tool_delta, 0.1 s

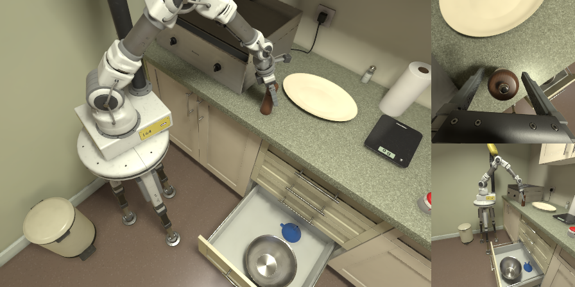R 256 741 752, 37 93 6, 17 -1 -99, 80. Camera 1560, 3 82 57, 100 -4 0

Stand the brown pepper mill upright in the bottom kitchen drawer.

R500500500501500500460
